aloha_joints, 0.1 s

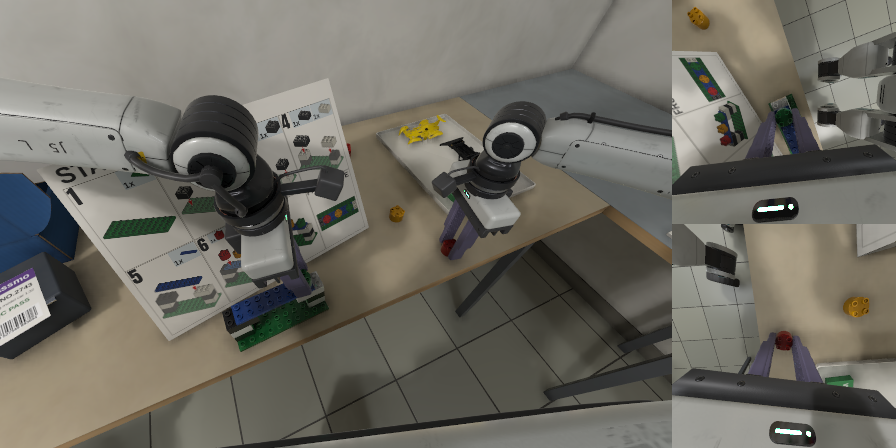R joints 76 56 -86 106 80 -85 -45, 440 -269 819, 0 0 -100, 99 10 0, 30. L joints 103 27 -105 118 -85 67 6, 359 27 892, 2 -17 -99, -99 -11 0, 30. Torso joints 329. Base. Head -6 52. Camera 145 -8 1292, 62 -6 -78, -10 -100 0
[1.800, 0.464, -1.831, 2.061, -1.481, 1.170, 0.101, 0.24, 1.321, 0.972, -1.498, 1.851, 1.399, -1.488, -0.792, 0.24, 0.329, 0.000, 0.000, 0.000, -0.100, 0.901]

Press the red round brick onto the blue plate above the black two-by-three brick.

[1.798, 0.463, -1.832, 2.061, -1.482, 1.169, 0.101, 0.13, 1.321, 0.972, -1.498, 1.850, 1.399, -1.488, -0.792, 0.12, 0.329, 0.000, 0.000, 0.000, -0.101, 0.900]
